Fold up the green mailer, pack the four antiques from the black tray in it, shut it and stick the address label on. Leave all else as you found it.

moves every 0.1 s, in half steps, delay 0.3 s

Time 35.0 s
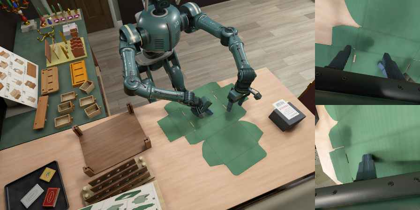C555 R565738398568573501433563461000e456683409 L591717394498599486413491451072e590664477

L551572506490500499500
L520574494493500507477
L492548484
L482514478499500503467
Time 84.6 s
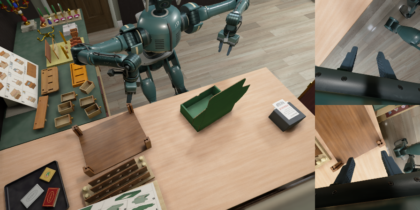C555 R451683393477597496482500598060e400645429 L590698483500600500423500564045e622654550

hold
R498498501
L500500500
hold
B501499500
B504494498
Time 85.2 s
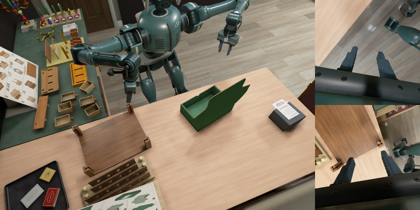C555 R451683393477597496482500598060e399645429 L590697483500600500423500564045e622654551

L500500500 B509485494
B514477491
B518472490
B518472490
B516475491
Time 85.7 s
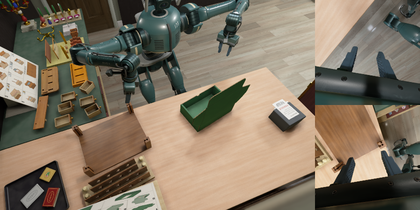C555 R449682391476597496483500598060e397645427 L588697480500600500424500565045e620654547

B511482493
B505491496
hold
B500501500
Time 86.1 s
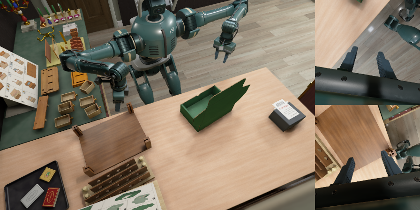C555 R437683379476597497486500599060e386645417 L579697464500600500426500567045e613654529

B501500500
B502497499
B502496499
B503495498
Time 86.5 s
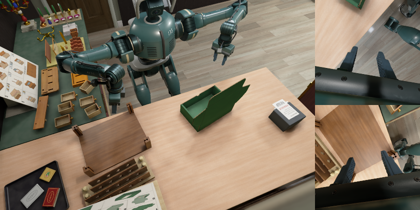C555 R436683378476597497486500599060e386646417 L578697463500600500426500567045e613654528

B503495498
B504494498
B504494498
B505493497
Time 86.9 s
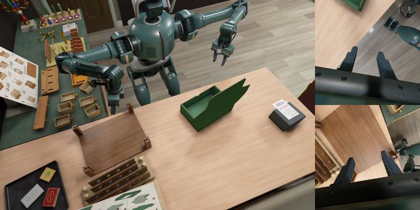C555 R435683377476597497487500599060e385646416 L577697461500600500426500568045e612654527

B505493497
B505492497
B505492497
B505491497
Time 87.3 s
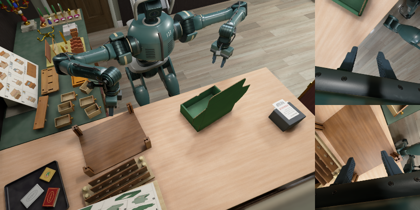C555 R432683375476597497487500599060e383645414 L576697457500600500427500568045e611654523

B506491497
B506491496
B506491496
B506491496
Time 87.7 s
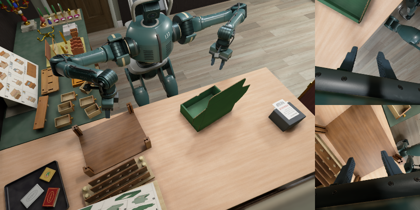C555 R429683372476597497488500599060e380645411 L573697453500600500427500569045e609654518

B506490497
B506490497
B506491497
B506491496
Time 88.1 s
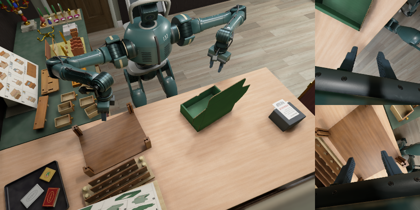C555 R425683368476597497489500599060e375645407 L570697447500600500428500570045e606654512

B505491496
B505492497
B505492497
B505493497
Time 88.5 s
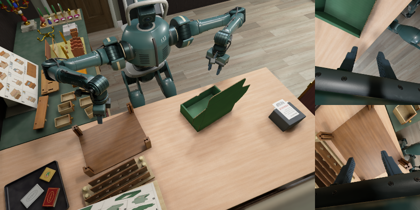C555 R421683365476597498490500600060e373646405 L567697443500600500429500570045e604654508

B505493497
B504494498
B504494498
B503495498
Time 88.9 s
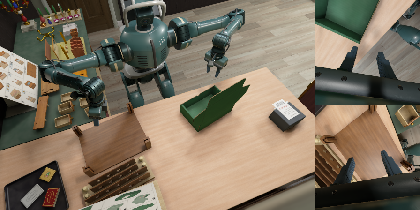C555 R418683362476597498491500600060e369646402 L564697438500600500429500571045e602654502

B503495498
B502496499
B502497499
hold
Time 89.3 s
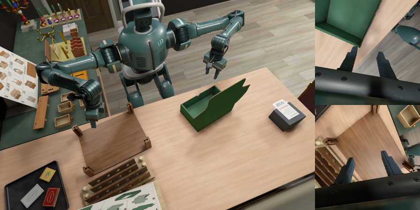C555 R416683360476597498492500600060e368646401 L562697436500600500430500571045e601654500

hold
hold
hold
hold
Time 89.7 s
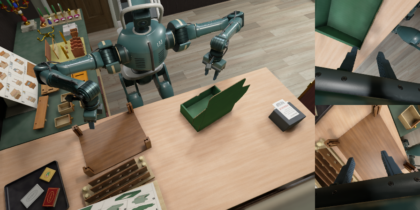C555 R414683359476597498492500600060e367646400 L561697434500600500430500572045e600654498

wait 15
R458518479500494500496 L535522492500506500507
R415536459500488500493 L569546482500512500514
R394546451500486500500 L588558478500516500500
R394546451501484502497 L588556478500516500508
R395546450499484503500 L589556480500516500500
